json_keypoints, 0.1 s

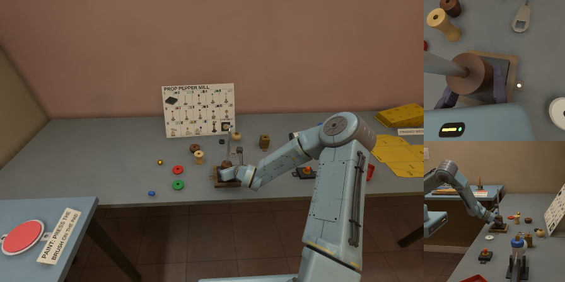R 612 61 58, 77 26 -58, 33 -94 2, 54. Camera 25 180 739, 75 -3 -66, -5 -100 0
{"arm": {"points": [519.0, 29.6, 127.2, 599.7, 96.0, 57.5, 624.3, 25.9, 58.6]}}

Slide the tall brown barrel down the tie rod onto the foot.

{"arm": {"points": [519.6, 30.5, 122.4, 597.6, 103.4, 52.1, 626.7, 20.5, 53.4]}}
